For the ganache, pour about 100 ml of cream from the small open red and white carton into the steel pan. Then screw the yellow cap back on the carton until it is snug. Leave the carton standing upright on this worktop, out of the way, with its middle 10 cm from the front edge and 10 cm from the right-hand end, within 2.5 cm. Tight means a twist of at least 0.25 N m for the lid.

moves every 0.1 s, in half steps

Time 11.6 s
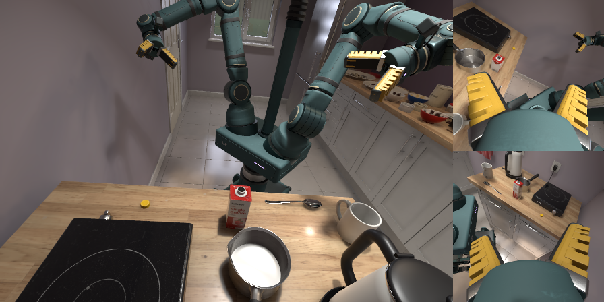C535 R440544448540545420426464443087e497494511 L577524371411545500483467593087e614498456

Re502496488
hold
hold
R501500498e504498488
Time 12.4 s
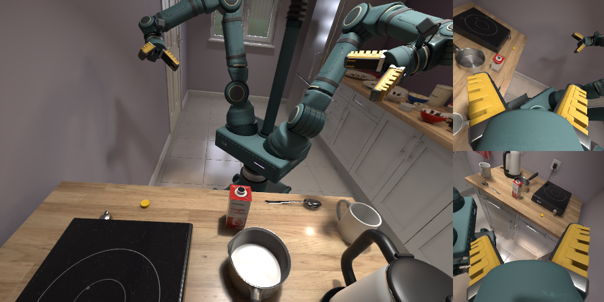C535 R443546444538545419424465445087e500492507 L577524371411545500483467593087e614498456

R555528436507516495500
R565532426510518494500
R568534425510518494500
R569534423510518494500
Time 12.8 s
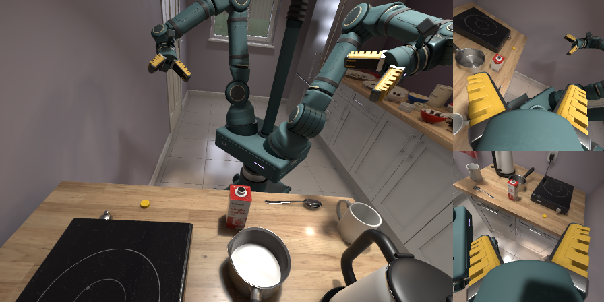C535 R456553430530549418417472452087e507491507 L577524371411545500483467593087e614498456

R569536423510518494500
R570536421510520494500e513498493
R568534420511520492500e502498492
R567534422511520492500
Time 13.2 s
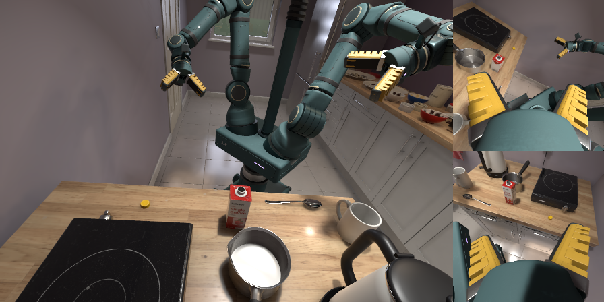C535 R471560413522554419410480462087e509490506 L578524371411545500483467593087e614498456

R570534421510520494500
R570536421508520493500
R569534419508518493500
R568536420510518494500
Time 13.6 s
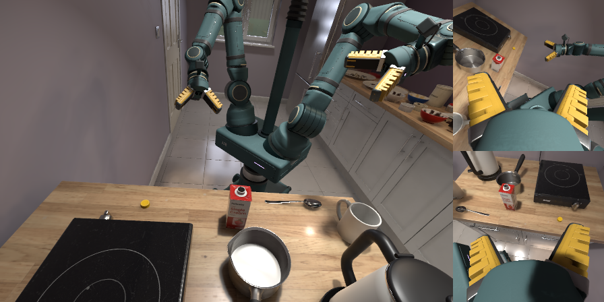C535 R485568397514559420404487474087e497492503 L578524371411545500483467593087e614498456

R558530431509516496500e371538458
R549522444507514495500e378546453
R540516453505512496500e401546444
R551522441505514494500e410550413
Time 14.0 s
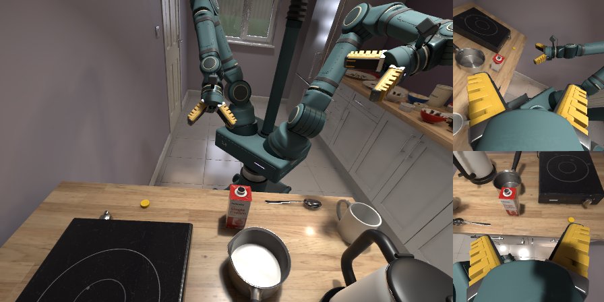C535 R496573385508563423402491483087e473500493 L577524371411545500483467593087e614498456

R560528428508516493500e420556380
R566534421510518494500e449554363
R570536421510518494500e486544358
R565534430507518495500
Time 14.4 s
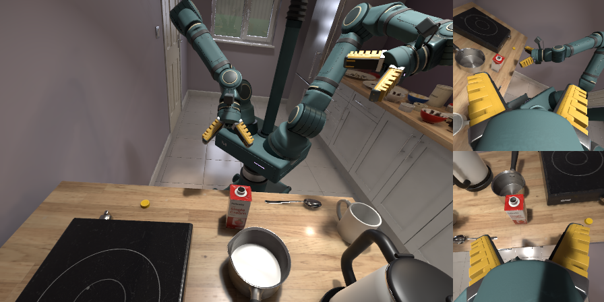C535 R509580369502568426400497495087e462511466 L577524371411545500483467593087e614498456

R556526439506516497500
R540520453505512496500
R526514468504506497500
R512508486501504498500
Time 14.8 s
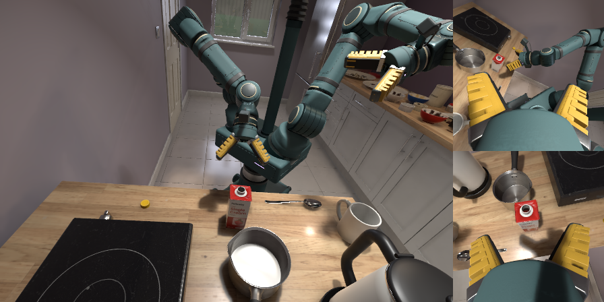C535 R518585359497571429400500503087e466516449 L577524371411545500483467593087e614498456

R505502496
R500500500500500500500
hold
hold
